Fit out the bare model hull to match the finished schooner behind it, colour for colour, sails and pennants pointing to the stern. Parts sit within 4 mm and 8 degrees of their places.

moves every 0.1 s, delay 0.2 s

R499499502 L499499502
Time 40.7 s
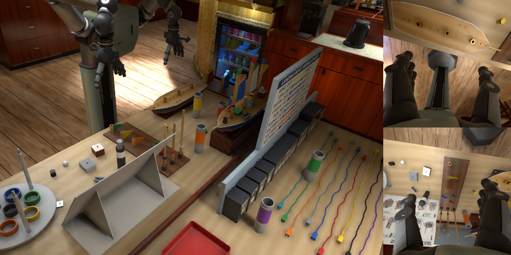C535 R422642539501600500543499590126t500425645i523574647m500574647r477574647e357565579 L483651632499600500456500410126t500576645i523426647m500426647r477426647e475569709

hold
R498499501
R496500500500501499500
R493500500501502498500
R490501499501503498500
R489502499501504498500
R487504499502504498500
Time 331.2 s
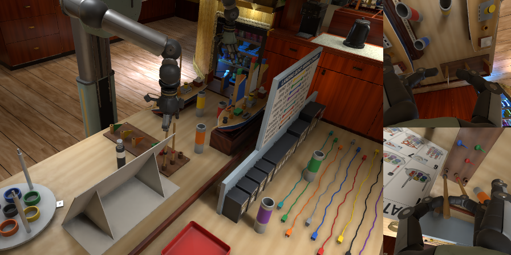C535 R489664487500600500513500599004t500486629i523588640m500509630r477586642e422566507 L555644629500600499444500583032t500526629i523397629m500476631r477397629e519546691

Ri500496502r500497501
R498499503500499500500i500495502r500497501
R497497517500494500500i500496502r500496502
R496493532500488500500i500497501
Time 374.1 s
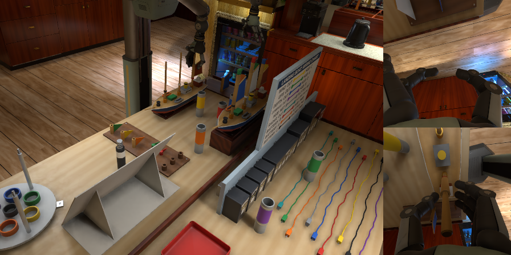C535 R517670656493600499423495563032t500474645i523524647m500524646r477524647e480557611 L603644724500600499444500583032t500526629i523397629m500476631r477397629e567546786

R499492500
R498485500
R498479501
R499477500
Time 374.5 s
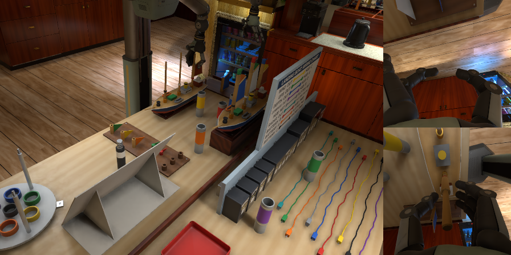C535 R517668656493600499423495563034t500473645i523525647m500525647r477525647e480556611 L603644724500600499444500583032t500526629i523397629m500476631r477397629e567546786

R499478500e496484503
R499481500e496486502
R498488501
hold
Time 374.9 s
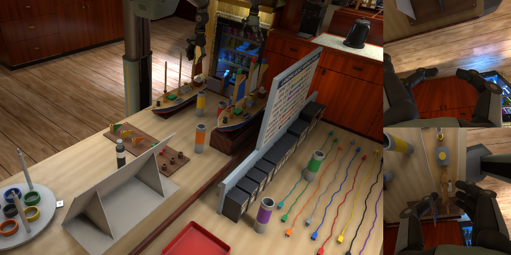C535 R517659656493600499423496563034t500473645i523525647m500525647r477525647e477550611 L603644724500600499444500583032t500526629i523397629m500476631r477397629e567546786

hold
hold
R500486499
R502472497
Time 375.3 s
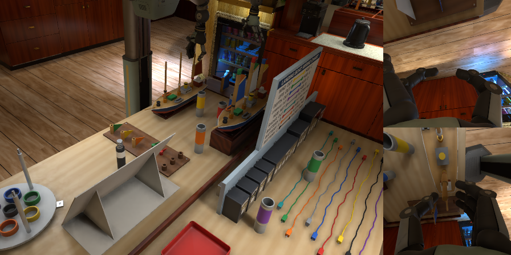C535 R517657656493600499423495563034t500473645i523525647m500525647r477525647e476548611 L603644724500600499444500583032t500526629i523397629m500476631r477397629e567546786

R509465491500500499500
R516466485500499498500
R526480477501499498500
R532498471501499498500e506501504
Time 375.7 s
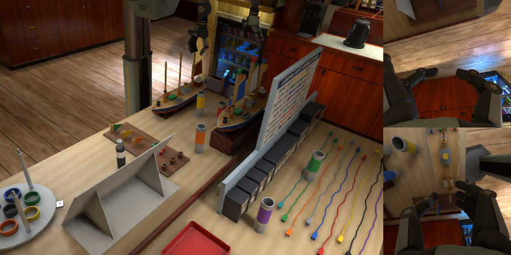C535 R520645654494600499422496563034t500473645i523525647m500525647r477525647e473543611 L603644725500600499444500583032t500526629i523397629m500476631r477397629e567546786

R531515471500499498500
R528526475500498497500
R519535482
R511538489500499497500
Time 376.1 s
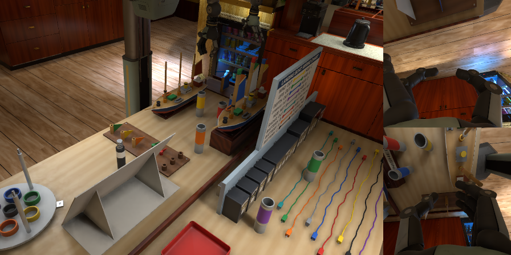C535 R534646642497600500421498561034t500473645i523525647m500525647r477525647e474542612 L603644724500600499444500583032t500526629i523397629m500476631r477397629e567546786

R504534495
R500527498
R499515500
hold
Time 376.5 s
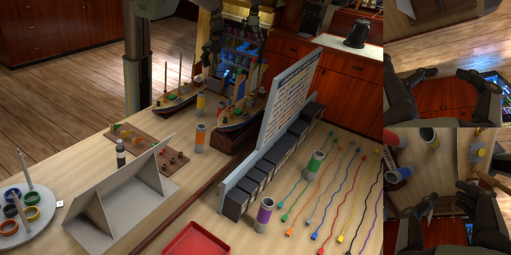C535 R539661638499600500420499560034t500473645i523525647m500525647r477525647e478552611 L603644724500600499444500583032t500526629i523397629m500476631r477397629e567546786

hold
hold
B500503500
B502511500
B504523500
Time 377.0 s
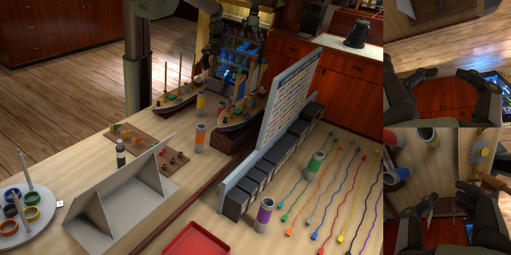C535 R539664638500600500420500560034t500473645i523525647m500525647r477525647e479555611 L603644724500600499444500583032t500526629i523397629m500476631r477397629e567546786

B505535500
B506545500
B507553500
B508558500
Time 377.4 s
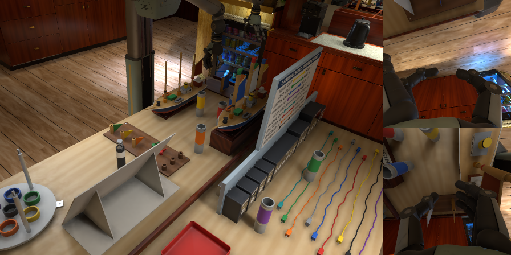C535 R542664641500600501420500560034t500473645i523525647m500525647r477525647e485555618 L606644728500600500444500583032t500526629i523397629m500476631r477397629e573546793

B508559500
B508558500
B508554500
B507549500
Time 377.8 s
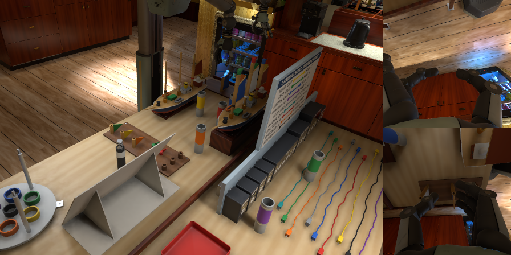C535 R558664662500600500420500560034t500473645i523525647m500525647r477525647e500555638 L622644749499600499444500583032t500526629i523397629m500476631r477397629e588546813

B506540501
B504530501
B502518500
R496500497
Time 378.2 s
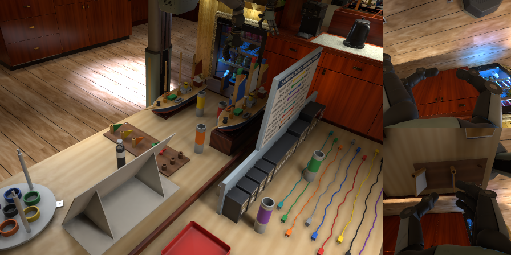C535 R574664682500600500420500560034t500473645i523525647m500525647r477525647e514555654 L638645768499600499444500583032t500526629i523397629m500476631r477397629e602546830

hold
hold
hold
hold
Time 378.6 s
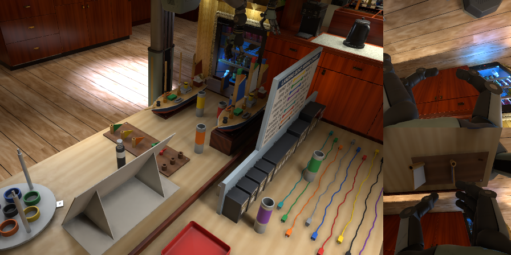C535 R576664685500600500420500560034t500473645i523525647m500525647r477525647e516555658 L640644772500600499444500583032t500526629i523397629m500476631r477397629e605546833

hold
hold
hold
hold
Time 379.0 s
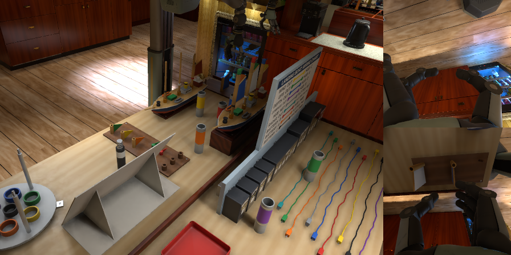C535 R576664685500600500420500560034t500473645i523525647m500525647r477525647e517555658 L640644771500600499444500583032t500526629i523397629m500476631r477397629e605546833

R505505488
R513511476
R519515468
R523518464e513525505
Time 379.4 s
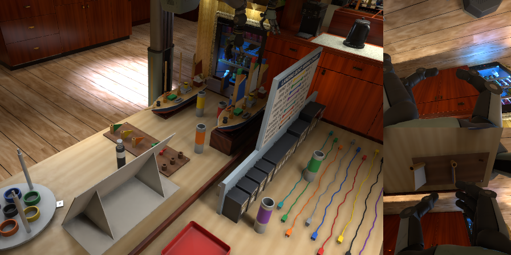C535 R578665683500600500420500560034t500473645i523525647m500525647r477525647e517556658 L640644772500600499444500583032t500526629i523397629m500476631r477397629e605546833

R522520462
R519522465e515528509
R514521475e513529508
R507520485
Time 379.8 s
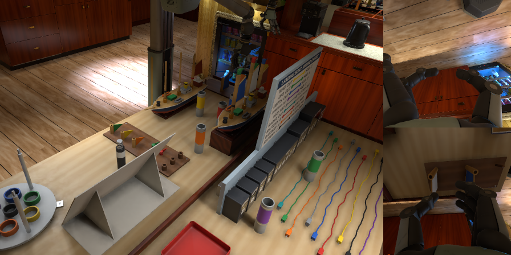C535 R586672670499600501420499560034t500473645i523525647m500525647r477525647e522564660 L640644771500600499444500583032t500526629i523397629m500476631r477397629e605546833

R503512494
hold
R499499501
hold
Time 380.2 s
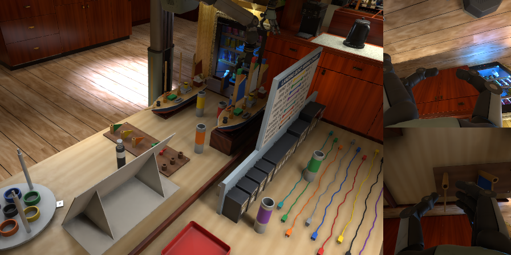C535 R592681660500600501420499560034t500473645i523525647m500525647r477525647e525573663 L640644771500600499444500583032t500526629i523397629m500476631r477397629e605546833

hold
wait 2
R499499501
hold
hold
